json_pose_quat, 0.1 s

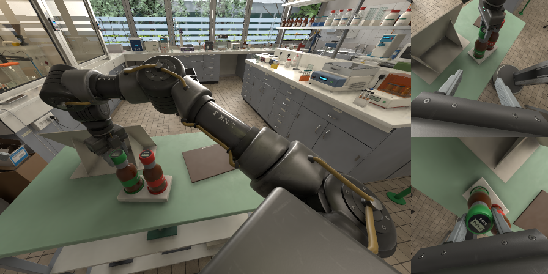R 606 -27 225, 1 0 -100, 38 -92 0, 51. L 625 212 343, -6 -63 -77, -100 9 0, 74. Head -39 38. Camera 116 -54 615, 60 -50 -62, -64 -77 0
{"right": {"position": [0.606, -0.027, 0.225], "rotation": [0.000, -0.981, -0.196, -0.004], "gripper": 0.051}, "left": {"position": [0.625, 0.212, 0.343], "rotation": [0.249, 0.634, -0.696, 0.228], "gripper": 0.074}, "head": [-0.689, 0.672]}

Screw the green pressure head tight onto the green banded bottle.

{"right": {"position": [0.607, -0.027, 0.224], "rotation": [0.000, -0.981, -0.193, -0.004], "gripper": 0.071}, "left": {"position": [0.626, 0.212, 0.343], "rotation": [0.249, 0.635, -0.695, 0.227]}}
